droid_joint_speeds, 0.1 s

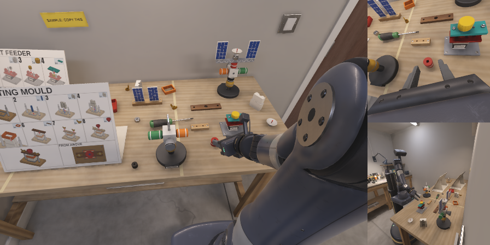R joints 23 12 131 90 30 57, 421 -35 966, 69 24 -68, 33 -94 0, 50. Torso joints 484. Base. Head -5 47. Camera 19 146 1510, 68 -6 -73, -9 -100 0

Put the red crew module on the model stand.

[-0.49, 0.28, -0.11, 0.65, -0.58, -0.14, 0.55, 0.000, 0.000, 0.000, 0.00, 0.00, 0.00]
